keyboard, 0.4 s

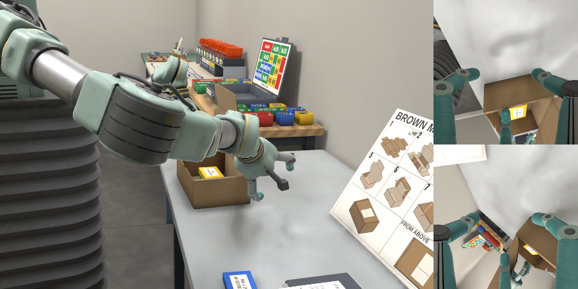R 123 358 958, 33 59 73, -93 35 14, 92, tips 0 -54 147, 47 27 147, -47 25 147. L -74 401 1289, 21 95 -24, 80 -3 60, 93, tips 0 54 146, 47 -27 147, -48 -27 146. Base. Camera 478, 1 29 96, 100 -2 0

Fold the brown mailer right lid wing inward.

R> a27 f6 w10 i1 q1 middle 0 1 0 L> x15
